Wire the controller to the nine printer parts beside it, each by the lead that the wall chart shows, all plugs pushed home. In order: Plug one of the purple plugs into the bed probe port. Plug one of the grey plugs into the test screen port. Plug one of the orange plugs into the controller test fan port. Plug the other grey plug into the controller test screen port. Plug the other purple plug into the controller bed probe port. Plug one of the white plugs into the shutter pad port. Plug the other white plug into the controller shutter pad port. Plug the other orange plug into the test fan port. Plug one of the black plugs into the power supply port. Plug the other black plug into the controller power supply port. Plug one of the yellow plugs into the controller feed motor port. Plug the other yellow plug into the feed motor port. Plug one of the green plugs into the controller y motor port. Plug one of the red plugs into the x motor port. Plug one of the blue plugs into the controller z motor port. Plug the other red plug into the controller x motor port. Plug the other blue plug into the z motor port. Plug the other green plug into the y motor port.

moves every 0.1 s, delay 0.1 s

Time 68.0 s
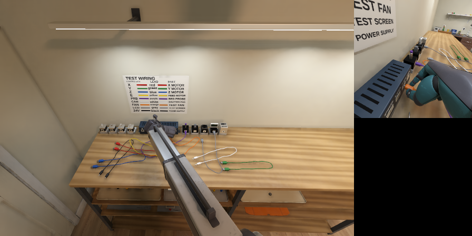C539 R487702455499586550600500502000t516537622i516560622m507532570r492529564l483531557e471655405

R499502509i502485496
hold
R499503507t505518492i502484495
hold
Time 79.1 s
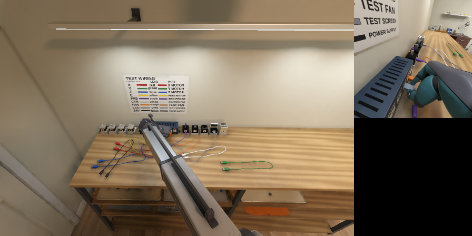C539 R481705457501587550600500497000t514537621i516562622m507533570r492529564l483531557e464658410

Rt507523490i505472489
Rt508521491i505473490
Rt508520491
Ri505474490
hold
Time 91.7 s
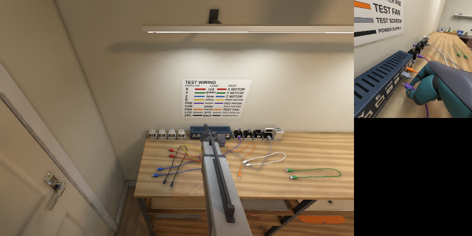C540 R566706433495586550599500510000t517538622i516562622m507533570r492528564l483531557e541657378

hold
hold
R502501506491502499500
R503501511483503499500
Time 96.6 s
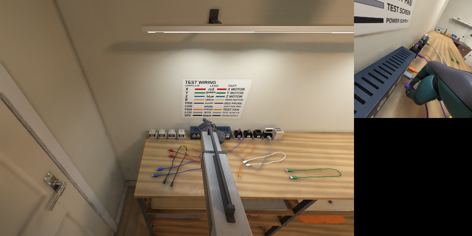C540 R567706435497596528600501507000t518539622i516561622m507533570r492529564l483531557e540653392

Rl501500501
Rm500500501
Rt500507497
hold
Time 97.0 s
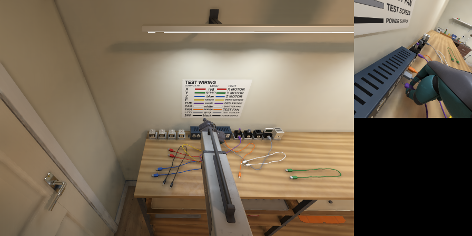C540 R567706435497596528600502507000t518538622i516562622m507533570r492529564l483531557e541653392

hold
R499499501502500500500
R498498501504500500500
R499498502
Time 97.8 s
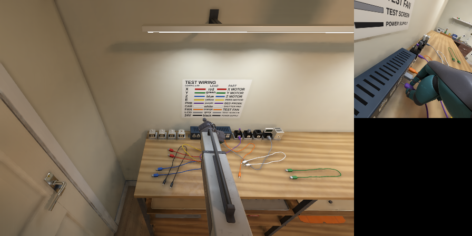C540 R567705436497595531600501507000t517538622i516562622m507533571r492529564l483531557e540653391

R500500503
hold
R499501502t501509497i501492498
Rt501511496i501491498
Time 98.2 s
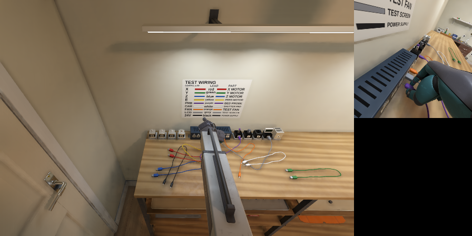C540 R567705437497595531600501507000t517538622i516562622m507533571r492529564l483531557e540653392

R500501502t502512495i502488497m500500499
Rt502514495i502486497
Rt502515494i502484496l501500500
Rt503517493i503483495
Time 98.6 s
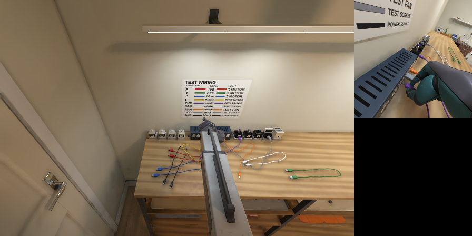C540 R567705437497595531600501507000t517539622i516562622m507533570r492529564l483531557e540653392

hold
R500500501
R500500497t502517493
R499501494
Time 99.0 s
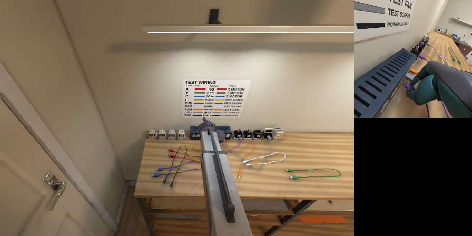C540 R567705437497595531600501507000t517538622i516561622m507533570r492529564l483531557e540653392

R500501495t501512495i501489497
R500500498t500507498i500494499
hold
Rm500500501l501500501
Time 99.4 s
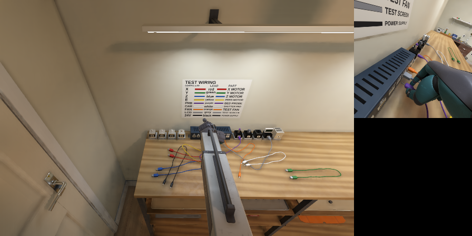C540 R567705435497595531600501507000t517538622i516562622m507533570r492529564l483531557e540653390

Rt500508497
hold
hold
hold
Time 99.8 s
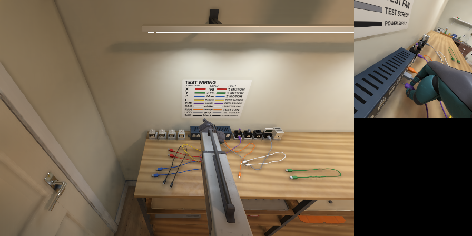C540 R567705435497595531600501507000t517538622i516562622m507533571r492529564l483531557e540653390

R500499496
R500497491
R500494490
R500492490501500500500
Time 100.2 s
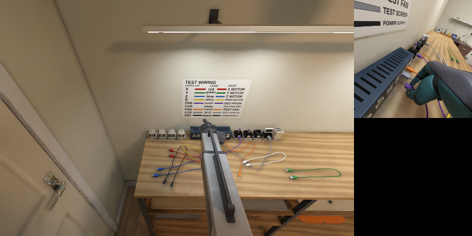C540 R567705433497595531600501507000t517538622i516562622m507533571r492529564l483531557e540652388

R499492488504500500500
R499495485507500500500
R499502482510500500500
R499507481512500500500
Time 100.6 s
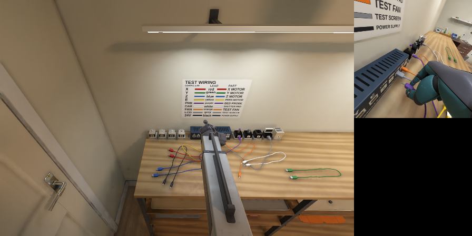C540 R566702427497592539600501507000t517538622i516562622m507533571r492529564l483531557e540652376

R499510486510500500500
R499511492506500500500
R499512497
R500513499
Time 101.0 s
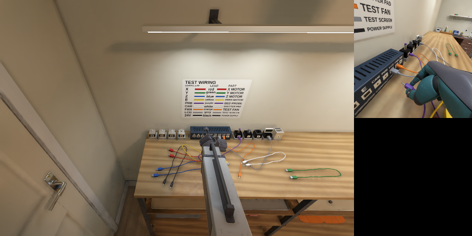C540 R566705422496587550600500507000t517538622i516562622m507533571r492529564l483531557e539656369

R500512501
R500511501
R500512501
R500511500t501506498i501495499l500500501
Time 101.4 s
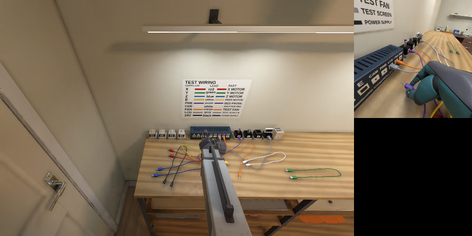C540 R566710422497587550600500507000t517538622i516562622m507533571r492529564l483531557e539660368

R500507501t500502500i500498500r500500499
R500503501500500500500t500499500i500501500r501500500l501500500
Rr500500501l501500500
R500500500i500501500r499500500
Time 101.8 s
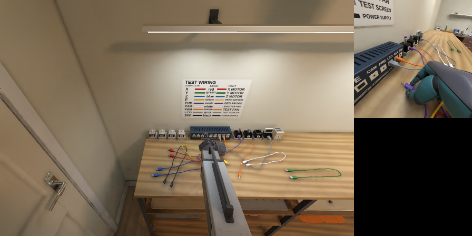C540 R566713422497587550600500507000t517537623i516562622m507533571r493529564l483531557e539663369

R500498501t500499500i500501500r499500500
R500496501t500497500i500503501
R500493501t499490499i499507500m500501503r500500503l500500502
R500490500t498489499i499508500m499502506r499501507l500501508
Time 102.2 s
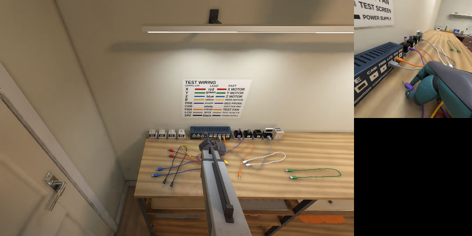C540 R566712422496587550600500507000t517535623i516564623m507533571r492529565l483530557e539662369

R500493500t498493499i499505500m499502507r499501505l500500506
Ri500501500m500500509l500501509
Ri500498500m500500508r500501503l500501506
Rm500501506r500501503
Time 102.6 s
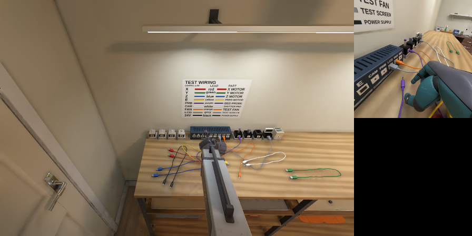C540 R566710422496587550600500507011t515526622i515571623m507534579r492530571l482531564e539660368

R500500501r500501503l500502505
R500497501m500501502r500501503l500501502
R500487501500501500500m500501502l500501502
R499480501500503500500r500500502l501500502
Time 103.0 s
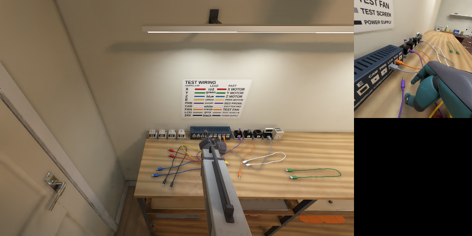C540 R566709422497587550600500507011t515526622i515569623m507535585r492531576l482532569e539659368

R499481502500506500500
R498487503500511500500
R497493504500518500500
R497497505500524500500
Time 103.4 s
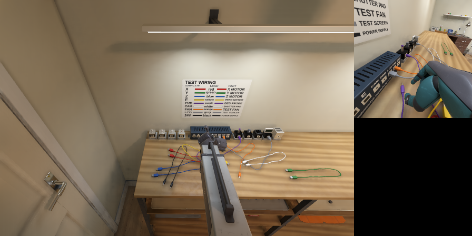C540 R566701422501587550600500497012t515526622i515569623m507536586r492531578l482532571e537653371

R497499506500529500500
R497500507500531500500
R497501507499531500500
R497501507499530500500
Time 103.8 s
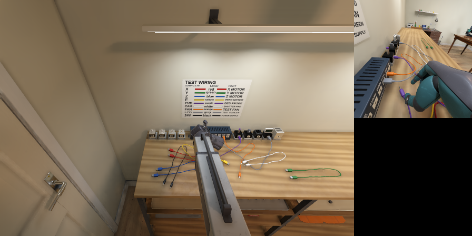C540 R565700424521586546591500458012t515526622i515569623m507536586r492531578l482532571e530653385

R497500507499529500500
R498500507499528500500
R498501507500526500500
R498501506500522500500
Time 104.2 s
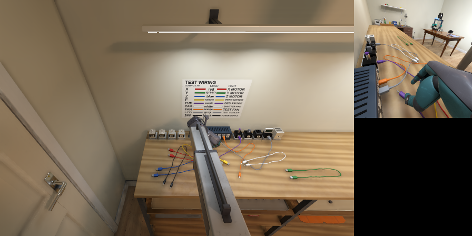C540 R565700425538586533565500424012t515526622i515569623m507536586r492531578l482532571e527653404

R499500504499514500500
R500500502499507501500
hold
hold
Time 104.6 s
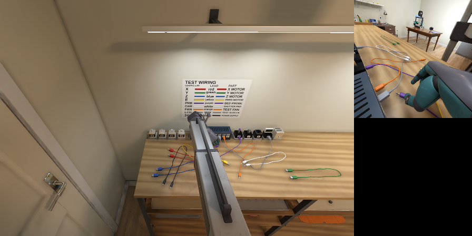C540 R564700427544587523547500411012t515526622i515569623m507536586r492531578l482532571e528654414

hold
R502508502
R503516503
R503519503500500499500
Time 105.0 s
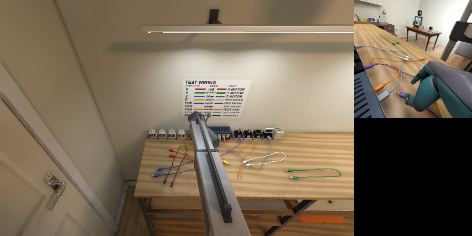C540 R565703427544587523546500411012t515526622i515569623m507536586r492531578l482532571e529657415

R503518503
R503517503
R504515503i501496500
R503511502t500504500i501493499
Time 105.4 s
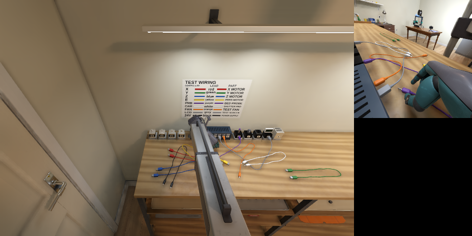C540 R566709428545586523546499411012t515526622i515569623m507536586r492531578l482532571e529662416

R502508502
R501506501
R500504500t500503500i500501500
R500502500t500503500
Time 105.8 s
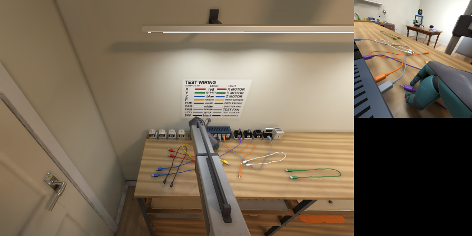C540 R567713429545586523546500411005t516529621i516562622m507536586r492531578l482532571e530665417

hold
Rt499504500i500502500
Rt498504500
Rt498504500i499506501
Rt498504500i499507501
Rt498505500
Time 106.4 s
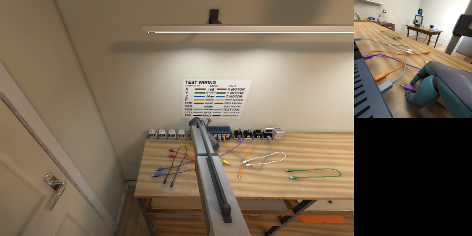C540 R567711429545586523546500411004t517532622i516566622m507536586r492531578l482532571e530662416

hold
Rt498505500
R500501500t498503498i500492499r500500499l500501500
R500500500t499508496i502486498m500499498r500499497l501500498
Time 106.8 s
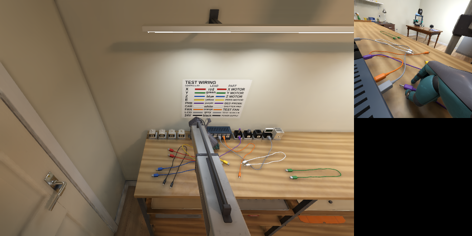C540 R567710429545586523546500411003t517535623i515571623m507536586r492531578l482532571e530662416

R499499499t500513494i503481496m500498496r500499496l501499496
R498496499t501515494i503483496m500498496r500499496l502499496
R496493498t501512496i502488497m500498496r500499496l502499496
R495489498t501512495i501488497m500498496r500499496l502500496
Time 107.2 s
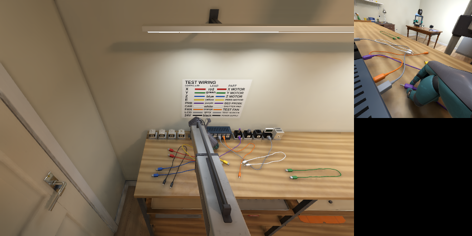C540 R567713428545586523546500411000t516539620i516562622m507535583r492531575l482531567e530665416

R494486498t501513495i501487497m500498496r500499496l501499496
R496484499t501514494m500499496r500499496l501499496
R499484499t501515494i502484496m500499496r500499496l501499496
R500487500t502517494m500499496r500499496
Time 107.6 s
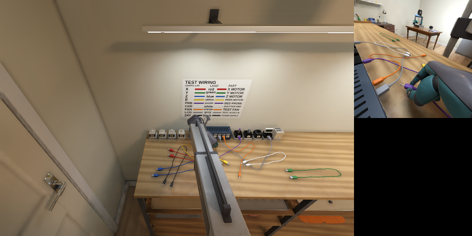C540 R564707427545586523546500411000t516539621i516562622m507533580r492529571l484530562e528660415

R500491501t502517493m500499496r500499496
R500495501t502518492m500499496r500499496l500501499
Ri502485496m500499496
hold
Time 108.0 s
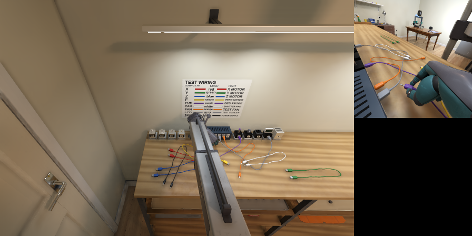C540 R564703427545586523546500411000t516539621i516561622m507532575r492528567l484530559e528656415

Rm500500497r499500497l500501499
R500500500500498500500
R501499500500488500500
R502498499500477500500m500501498r500501498
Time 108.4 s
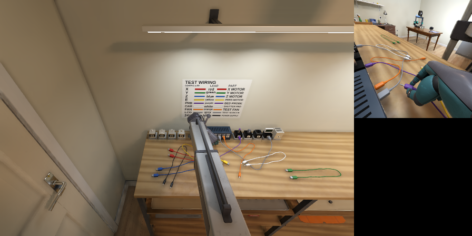C540 R565703427543586526552500415000t516539621i516561622m507532571r492528565l483531557e527656412

R503497499500472500500
R503497499501471500500
R503497499501470500500
R504497499500469499500
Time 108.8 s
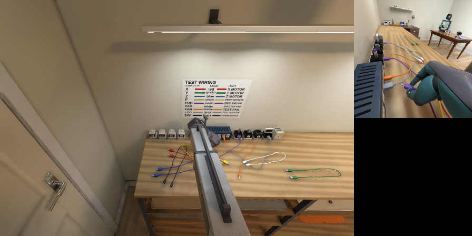C540 R565702427530587540579500439000t516539621i516561622m507533570r492529564l483531556e527655400

R504497500500469499500
R504498501501470500500
R503500502501474500500
R503503504501479500500
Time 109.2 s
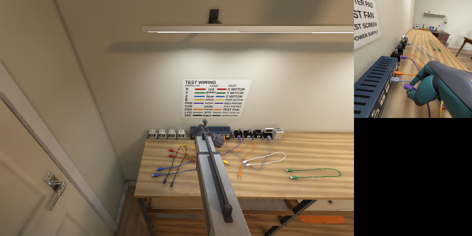C540 R566701428511587549598500479000t516539621i516561622m507533570r492529564l483531556e533653384

R502507507500487500500
R501510509500493500500
R501511510
R501509510
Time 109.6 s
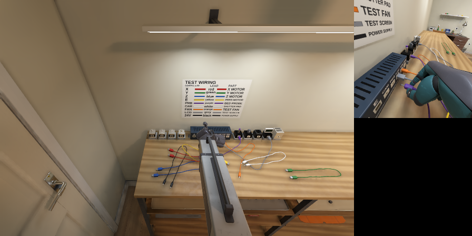C540 R566704431502587550600500496000t516539621i516561622m507533570r492529564l483531556e537655380

R500505507
R500502503
R500501501
hold
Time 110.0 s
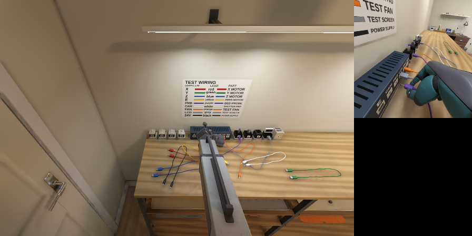C540 R567706433502586550600500496000t516539621i516561622m507533570r492529564l483531556e537658382

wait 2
R500500504500498500500
R501500506500497500500t503518492
R501500506
R500500506
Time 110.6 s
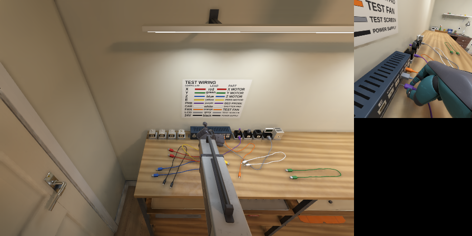C540 R567706434501586550600500498000t516539621i516561622m507533570r492529564l483531556e538658383

R500500505
R500500504
R500500504
R500500504
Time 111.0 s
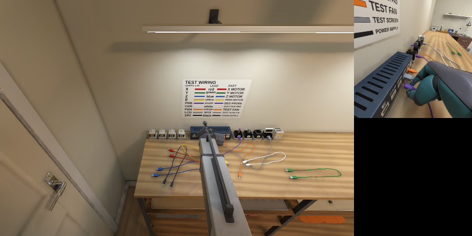C540 R567706436501586550600500499000t516539621i516561622m507533570r492529564l483531556e538658384

hold
hold
hold
hold
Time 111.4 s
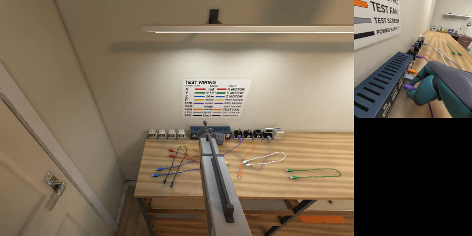C540 R567706437501586550600500499000t516539621i516561622m507533570r492529564l483531556e538658385

hold
R500500503t504525487i503480493
R500500505t504526486i504479493
R500501506i504478492
R500501506t505528484i505472489
R499501507t506528484i504468487
